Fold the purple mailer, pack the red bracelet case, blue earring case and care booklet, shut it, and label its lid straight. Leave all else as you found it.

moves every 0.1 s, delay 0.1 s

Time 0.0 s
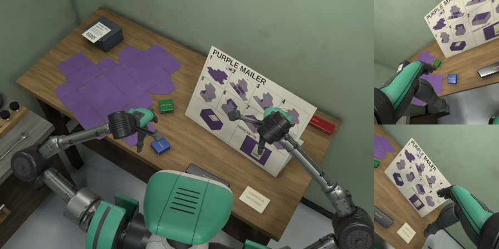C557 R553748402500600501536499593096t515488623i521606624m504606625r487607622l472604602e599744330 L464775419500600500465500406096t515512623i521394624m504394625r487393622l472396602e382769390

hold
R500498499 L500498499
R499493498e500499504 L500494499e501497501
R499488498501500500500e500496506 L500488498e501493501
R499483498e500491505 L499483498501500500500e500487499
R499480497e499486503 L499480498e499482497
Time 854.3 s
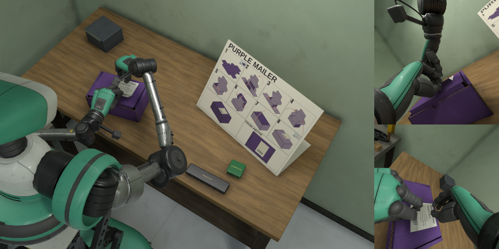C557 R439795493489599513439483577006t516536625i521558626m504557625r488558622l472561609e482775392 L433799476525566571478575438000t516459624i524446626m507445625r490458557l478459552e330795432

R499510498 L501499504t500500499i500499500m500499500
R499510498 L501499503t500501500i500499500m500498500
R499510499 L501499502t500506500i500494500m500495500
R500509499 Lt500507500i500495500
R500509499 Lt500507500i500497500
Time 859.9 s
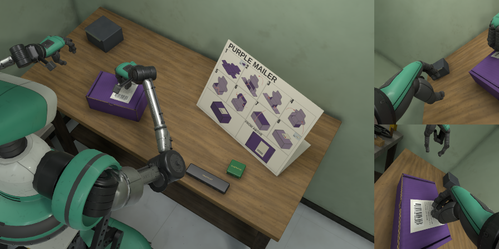C557 R438802492489598513438483577007t515536624i521558626m504557625r488558622l472561609e481778389 L384787513517594530453534419039t515480625i524426625m507426626r490460566l479461559e288759439

hold
R502498502501499501500
R502493505503498502500
R502494510505496505500 L500500500
R502499512506494506500t500502500
R501506508505496504500t501504500
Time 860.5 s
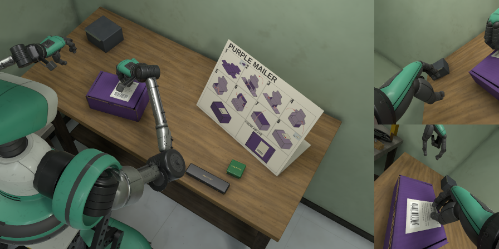C557 R438800495484597518436476573012t513530625i521558626m504557625r488558622l472561609e481778390 L384787513517594530453534419039t515480625i524426625m507426626r490460566l479461559e288759440

R500510503t501504500
R499509500t501503500
R499505499t501502499
R497498495
R494490488
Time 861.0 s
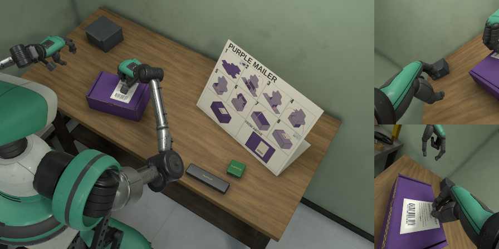C557 R439801496481596521435472571005t514537624i521558626m504557625r488558622l472561609e479779390 L384787513517594530453534419039t515480625i524426625m507426626r490460566l479461559e288759439

R491487475t501499500
R489492465
R489502468
R492509478
R496514489
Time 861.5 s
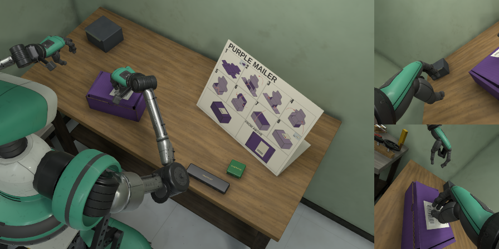C557 R434799482481596521435472570006t515537624i521558626m504557625r488558622l472561609e484782381 L384787513517594530453534419039t515480625i524426625m507426626r490460566l479461559e288759439

R499514496
R500509499
Rt500498501
hold
R499503501t500496502
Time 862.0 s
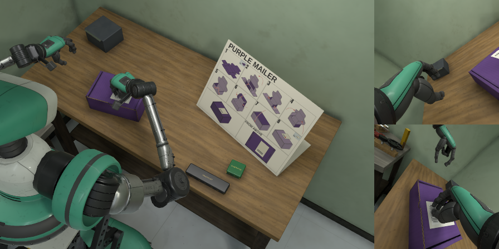C557 R433802480481596521435472571004t515539624i521558626m504557625r488558622l472561609e484784378 L384787513517594530453534419039t515480625i524426625m507426626r490460566l479461559e288759439

Rt500495502
hold
R500503500t500495501
R500497501t501494501
R501488501t501493501m500501500r500501500
R508474500500502500500
R517465498499504499500t500499500i500502500m500503500r500502500l500502500
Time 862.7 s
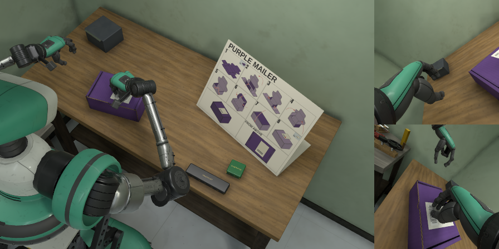C557 R433800481481596520435472571009t515533625i521558626m504557625r488558622l472561609e484783378 L384787513517594529453534419039t515480625i524426625m507426626r490460566l479461559e288759439

R526471496498508499500t500500499i500503500m500503500r500503500l500503500
R531483494496512498500t500501499l500502500
R533491494496515498500t499498499i500504500m500504500r500504500l500504500
R532492494496515498500i500502500m500502500r500502500l500502500
R532493494496515497500t500495500i500505500m500505500r500505500l500505500
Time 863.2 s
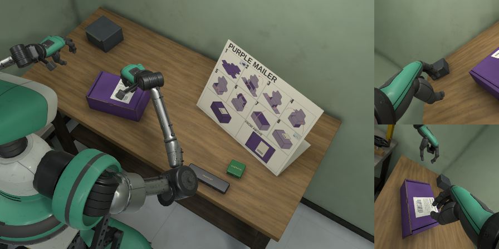C557 R447788478487597519447477582014t515532624i521561626m504562625r488562622l473564609e491778376 L384787513517594530453534419039t515480625i524426625m507426626r490460566l479461559e288759439

R532492494496515497500t500497500i500503500m500502500r500503500l500502500
R532493494496514498500t500495500i500506500m500506500r500506500l500506500
R529493494496513498500t500496500
R518496496498509498500m500503500
R507498499
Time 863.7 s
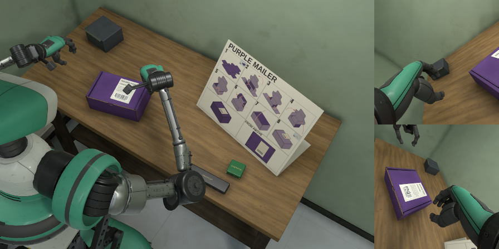C557 R464785475495599514470485594028t515526624i521568626m504569625r488569622l473571609e496775371 L384787513517594530453534419039t515480625i524426625m507426626r490460566l479461559e288759439

hold
hold
hold
hold
B500498495
B500490483
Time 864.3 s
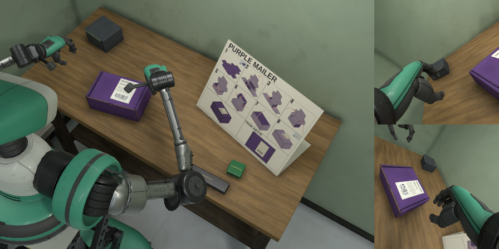C557 R466784475496599514473486595030t515525624i521569626m504569625r488570622l473572609e496774371 L384787513517594530452534419039t515480625i524426625m507426626r490460566l479461559e288759439

B500479466
B499470450
R506501497500500501500 B498464440
B498462437
B498464440
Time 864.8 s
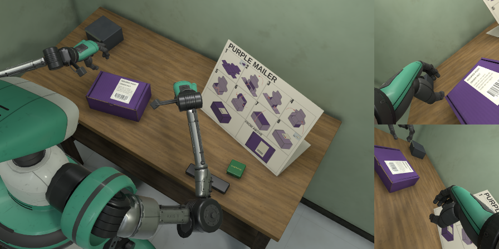C557 R495785454498599514489486598030t515525624i521569626m504569625r488570622l473572609e507774350 L421787505522594526440534428039t515480625i524426625m507426626r490460566l479461559e310759447

B498470449
B499479464
B500489481
hold
hold
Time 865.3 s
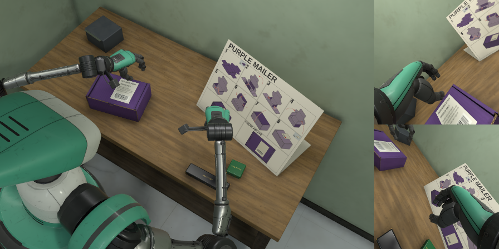C557 R517784432500599514503486599030t515525624i521569626m504569625r488570622l473572609e515774325 L450787492525594524431534437039t515480625i524426625m507426626r490460566l479461559e336759451

hold
hold
hold
hold
hold
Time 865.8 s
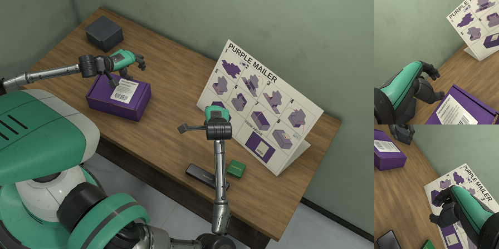C557 R516784432500599514502486599030t515525624i521569626m504569625r488570622l473572609e515774325 L449787493525594523431534437039t515480625i524426625m507426626r490460566l479461559e336759451

hold
Rt500497501i500504501m500501500
Rt500488502i501515502m500509501r500492497l501496499
Rt500475501i502527501m501522502r502474479l504481492
Rt500470498i502528498m502531500r502472462l506469474
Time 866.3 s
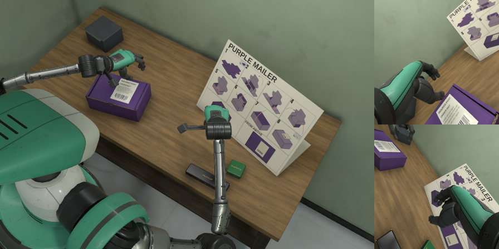C557 R516784432500599514502486599046t515517626i522580628m504575626r488564619l473569608e515774325 L449787493525594523431534436039t515480625i524426625m507426626r490460566l479461559e336759451

Rt500476497i501520497m502526499r499484456l505474459
Rm501515498r501496469l501488463
Rr500500485l500499479
Rr501500495l500501493
R501500499t500502501i500499501m500498500r501500498l501501497 L499499500t500501500i500499500m500499500
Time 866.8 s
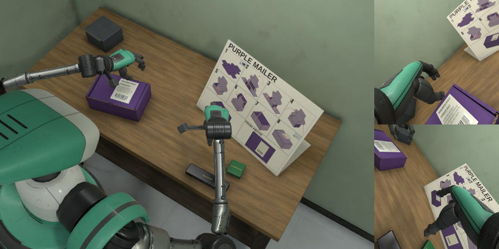C557 R516784432500599514502486599096t515488623i523605625m506606625r489540568l478539561e515774325 L449787493525594523431534436039t515480625i524426625m507426626r490460566l479461559e336759451

R508504492499505498500 L483497502500495500500
R517509482498512496500t500501500r500500499 L462494505500490500500
R520510477497515495500t500502501i500498501 L454492506500488500500t500501500i500499500m500499500
R519510477497514494500t500511503i500493502m500495501r500500498l500500499 L458492504500489500500e476414495
R520510478497514494500t500505501i500495500m500496500r499500500l500499500 L460493503500490500500t500502500i500499500m500499500e490406491
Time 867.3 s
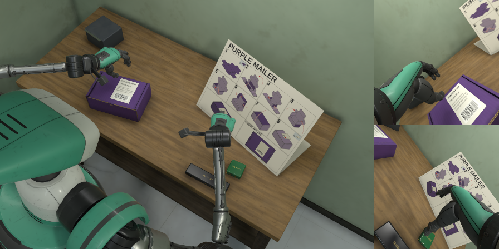C557 R523788425508599510518488598096t515491624i523602625m506604625r490540566l479539559e515774319 L434784495522594527440535428041t515481625i524425625m507425626r490460566l479461559e326744449

R523512478497515495500m500496500r500500501l500500501 L456492505499489501500e494417481
R524512476497516495500t500505501i500501500m500497500r500501500l501500500 L459492505499489501500e495443478
R523512475496516494500t500498500i501500500m501500500r501500500 L475496503499493500500
R519510479497514494500t500501500i500499500m500499500 L492499501
R510506490t501519501i500489501m500490500r500500498l500500499
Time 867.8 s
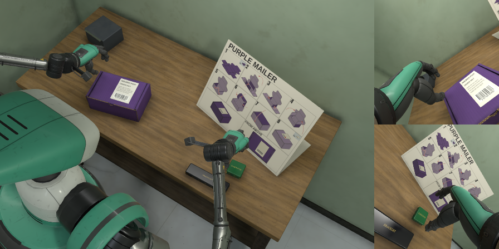C557 R536794412519598501544490589086t515497625i524597626m506599626r491540566l479539559e514774309 L417781497518594529452535419044t515483625i524424625m507424626r490460566l479461559e322708441

R503502497499502499500t502539499i499481502m500481499r499500497l500500497
Rt500492498i500503499m500500499r499500501l500500501
R500499500t499481498i500509498m500508500
Rr500500502l500500502
Rm500503500
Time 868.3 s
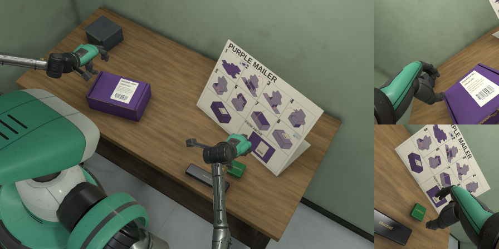C557 R537795410521598500547490588079t515501625i523595626m506594625r490540566l479539560e514774307 L417781497518594529452534419044t515483625i524424625m507424626r490460566l479461559e322708441

L500499499
R501500500 L499498499
hold
hold
hold
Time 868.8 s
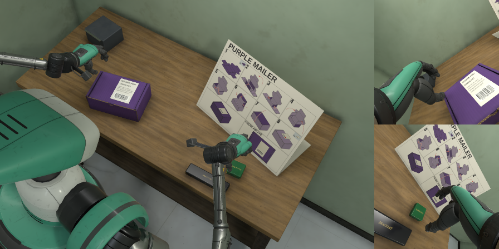C557 R538795410521598499547490588083t514498625i523596625m506596625r490540566l479539560e514774307 L417781497518594529452534419044t515483625i524424625m507424626r490460566l479461559e322708441

R500520503495500497500i500498500m500499500
R500540506491499495500t501503500i500496500m500496500
R499544507491499495500
R499538506494499496500i500497500m500497500
R499530503497499497500t500498500i500499500m500499500
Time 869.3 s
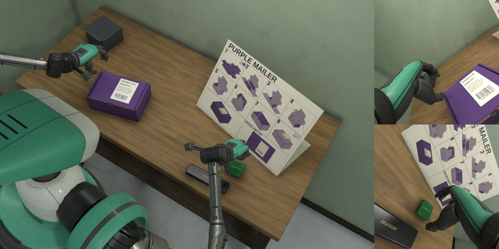C557 R538810413526596489546497589077t515501625i523592625m506592625r490540566l479539560e512777311 L417781497518594529452534419044t515483625i524424625m507424626r490460566l479461559e322708441

R500523501t500507501i500495501m500496500r500500499l500500499
R500519500t500500499i500499500m500499500r501500500l501500500
R500518500t500501499r500500501l501500500
R500511500500500500500t500499500i500499500m500499500r499500500
Rt500501500i500501500m500501500r499500500
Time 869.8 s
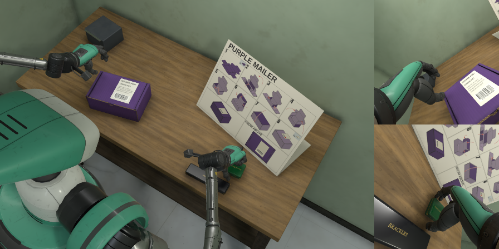C557 R538822413528595487545498589073t515502624i523590625m506590625r490540566l479539560e509781312 L417781497518594529452534419044t515483625i524424625m507424626r490460566l479461559e322708441

Rt500501500
hold
Rt500501500i500498500m500498500
R501500500t500502500i500499500m500499500
Rt500508500i500496500m500496499r500500498l500500499
Rt499500500i501500500m500499500r501500500l499500500
Rt500505500i500496500m500496500r500500499l500500499
Rt500511500i500493500m500493500r500500497l501500498
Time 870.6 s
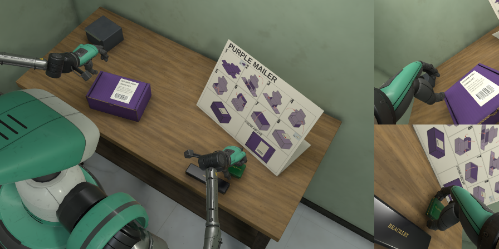C557 R538822413528595488545498589065t515508625i523588625m506588625r490540565l479539559e509781312 L417781497518594529452534419044t515483625i524424625m507424626r490460566l479461559e322708441

R501500499t501517499i499490500m500491499
Rt500497500i500501500m500501500r500500502l500500501
Rt500492500r500500502
Rt500491500r500500502
Rt500499500i500501500m500500501
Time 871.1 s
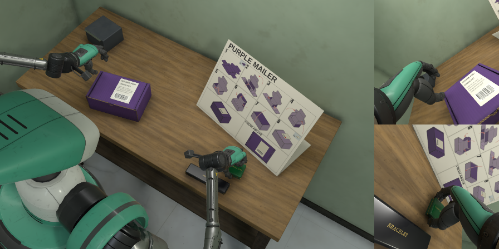C557 R539822413528595488545498589059t515511625i523584625m506584625r490540565l479539559e509781312 L417781497518594529452534419044t515483625i524424625m507424626r490460566l479461559e322708441

Rt500507500i500497500m500497500
R501500500t500514499i500494500m500494499r500501498l501501498
Rt501518498i500491500m500492499r500500497
Rt500496500i501500500m500500501r500500501l500500501
Rt499500500i500499500m500499500
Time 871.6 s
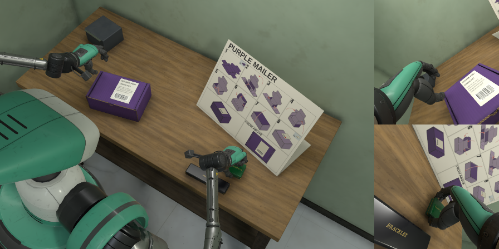C557 R539822413528595488545498589051t515516624i523582626m506582625r490540564l479540558e509781312 L417781497518594529452534419044t515483625i524424625m507424626r490460566l479461559e322708441

R500500499t500508499i500496500m500496499r500500501l500500501
Rt501516498i499494500m500494499r500500497l501500497
R501500499t501518497i499492499m500492498
Rt501516497r500500497
Ri500491499r500500497l500500498
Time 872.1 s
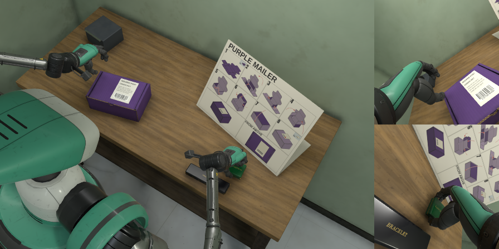C557 R539822413528595488545498589050t515516624i523582626m506582625r490540563l479539557e509781312 L417781497518594529452534419044t515483625i524424625m507424626r490460566l479461559e322708441

R501500500t501516497l500500498
Rr500500497l500501498
R501500499
Rr500501497l500501498
hold
hold
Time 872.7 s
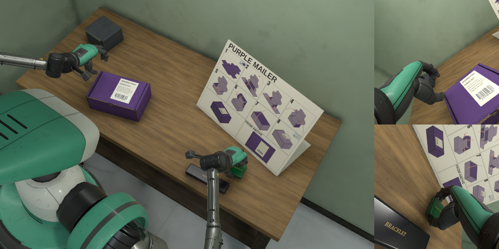C557 R539822412528595488545498589050t515516624i524581625m507581625r490540558l479541553e509780311 L417781497518594529452534419044t515483625i524424625m507424626r490460566l479461559e322708441

R499490500r499501499l500501498
R497479500
R492466500
R487460500r500502499
R485457500e509490507 L500500500
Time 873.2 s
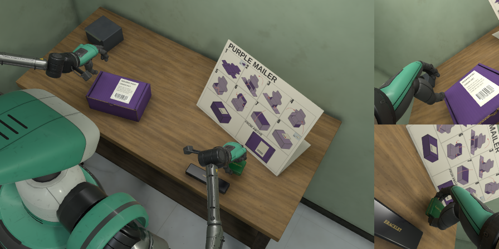C557 R537812412528595488545498589050t515516624i524581625m507581625r490541557l478542551e511779312 L417781497518594529452534419044t515483625i524424625m507424626r490460566l479461559e322708441

R485459500
R491474499
hold
R500499500
hold
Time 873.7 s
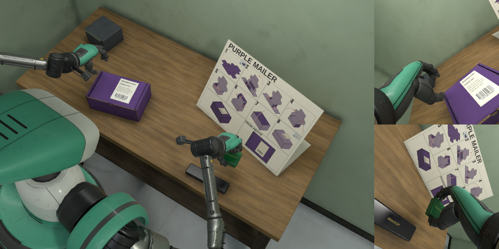C557 R532798412528595488545498589050t515516624i524581625m507581625r490543556l478542551e514776314 L417781497518594529452534419044t515483625i524424625m507424626r490460566l479461559e322708441

R497500503
R485501516500496500500
R473502531500492500500
R467502539500490500500
R465503540500489500500
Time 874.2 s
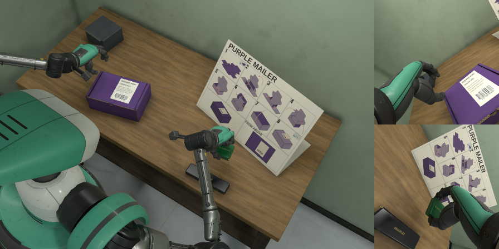C557 R525799421529595490539498592050t515516624i524581625m507581625r490543556l478542551e513778321 L417781497518594529452534419044t515483625i524424625m507424626r490460566l479461559e322708441

R465502539500489500500
R466502539501489500500
R466502539501490500500
R466503539501490500500
R466503539501489500500
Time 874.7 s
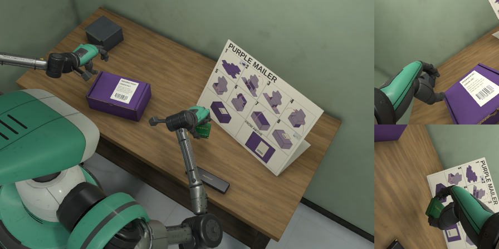C557 R506800443531595495520499598050t515516624i524581625m507581625r490543556l478542551e507780340 L417781497518594529452534419044t515483625i524424625m507424626r490460566l479461559e322708441

R466503539500489500500
R466502539500489500500e485492533
R466502539501489501500e484491532
R466502539501490501500t502516497i499492499e481491531
R466504538501490500500e479491530
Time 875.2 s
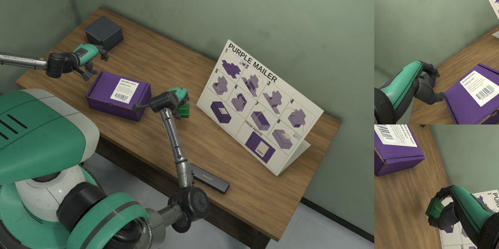C557 R488802464531595501500499600050t515516624i524581625m507581625r490543556l478542551e498777359 L417781497518594529452534419044t515483625i524424625m507424626r490460566l479461559e322708441

R469508535501490500500e480490526
R473515530501492501500e487486521
R483524520501495501500e496486513
R493531509501497500500e503491505
R499531502e504497500
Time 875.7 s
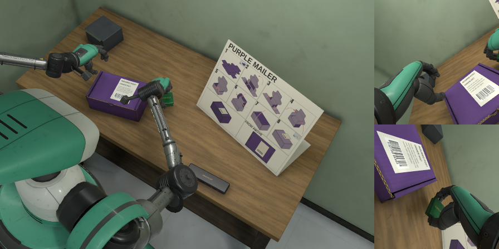C557 R475810479531595505486500599050t516516624i524581625m506581625r490543556l478542551e490770372 L417781497518594529452534419044t515483625i524424625m507424626r490460566l479461559e322708441

R501528499e501502498
R501521499e500502498
R500515499e500501499
R501507500e501500499
Re500500499
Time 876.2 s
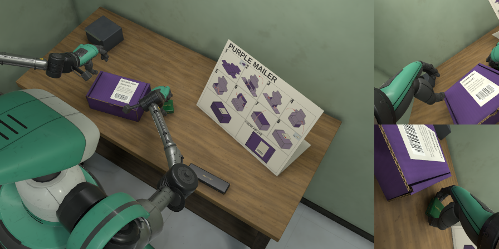C557 R475822480531595506486499599050t516516624i523581625m506581625r490543556l478542551e490770372 L417781497518594529452534419044t515483625i524424625m507424626r490460566l479461559e322708441

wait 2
Rt500513498i500494500m500494499
Rt500504500i500498500m500498500
Rt500499500i500501500m500501500
R500502500t500499500i500502500m500501500
Rt500499500i500503500m500502500
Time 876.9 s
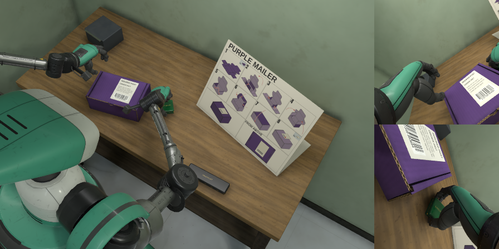C557 R475822480531595506485498599053t516514624i523582625m507582625r490543556l478542551e490770372 L417781497518594529452534419044t515483625i524424625m507424626r490460566l479461559e322708441

Rt500499500m500502500
Ri500503500
Ri500504500m500499500
Rt501498500i501505500m500501500
Rt501497500i501507500
Rt500498500i501507500
Ri501506500
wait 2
Rt500497500i501504500m500502500r500499501l500499501
Rt499495500i501505500m500503500r500499502
Rr500498506l500499504
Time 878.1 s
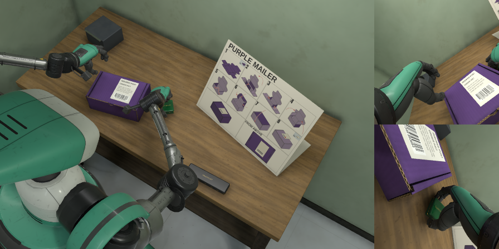C557 R475822480530595506486498599062t516510624i523589625m507585625r490543556l478541551e490770372 L417781497518594529452534419044t515483625i524424625m507424626r490460566l479461559e322708441

Rr500499504
Ri501503501l501499506
Rr500498503
Rr500498503l501499504
Ri501501500r500499503
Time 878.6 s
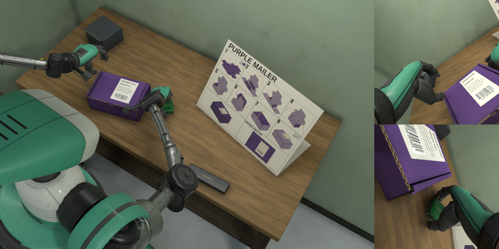C557 R475822480530595506486498599069t515506624i524592626m507587625r490540562l478539558e490770372 L417781497518594529452534419044t515483625i524424625m507424626r490460566l479461559e322708441

Ri501500500
Rr500501501
Ri501499499r500501501
R500499499t500499500i501500499m500501500r500501501
R500483499i501500500
R502465498m500502500
R505457491500502501500i499498500
